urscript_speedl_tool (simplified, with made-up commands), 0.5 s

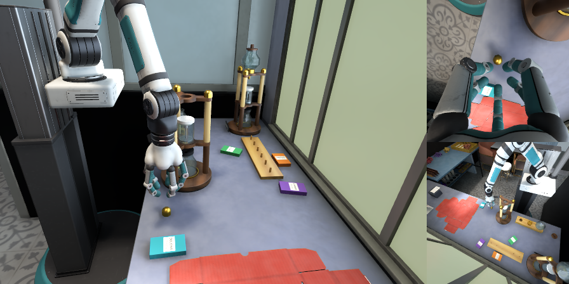R -120 432 581, -1 100 1, 93 1 -38, 39, tips 0 -28 146, 27 -9 146, 16 22 147, -16 22 146, -26 -9 147. Base. Camera 531, 2 43 90, 100 -4 0

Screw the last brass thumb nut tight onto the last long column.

speedl(in_tool([0.000, 0.000, 0.050, 0.00, 0.00, 0.00]), a=5)
rq_move(193)
set_thumb([0.000, 0.000, 0.000])
set_index([0.000, 0.000, 0.000])
set_middle([0.000, 0.000, 0.000])
set_ring([0.000, 0.000, 0.000])
set_little([0.000, 0.000, 0.000])
set_base([0.000, 0.000, 0.000])
